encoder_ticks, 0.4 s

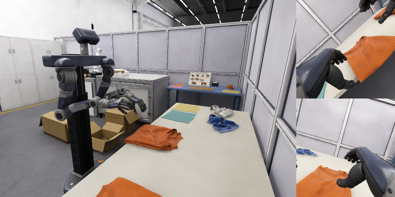R joints 6 -16 -21 122 1 -23 15, 471 -61 998, 66 41 -63, 72 -10 69, 67, tips 15 6 124, 21 88 125, 4 88 125, -12 89 122, -27 88 109. L joints 36 -16 -35 125 14 -53 -25, 444 125 922, 41 -11 -91, -87 24 -42, 67, tips 15 -6 124, 21 -88 125, 4 -88 126, -13 -89 121, -28 -91 109. Torso joints 599. Base. Camera 1048 -919 1346, -43 86 -25, 89 45 1
2115,1871,1808,3440,2057,1785,2216,67,15,6,124,21,88,125,4,88,125,-12,89,122,-27,88,109,2460,1862,1647,3468,2202,1443,1763,67,15,-6,124,21,-88,125,4,-88,126,-13,-89,121,-28,-91,109,599,0,0,2048

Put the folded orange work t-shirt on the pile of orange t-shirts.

1924,1772,2010,3421,2068,1872,2174,68,15,5,124,21,88,125,4,88,125,-12,89,122,-28,91,109,2460,1862,1646,3468,2202,1443,1764,67,15,-5,124,21,-88,125,4,-88,125,-13,-88,121,-27,-91,109,599,0,0,2048
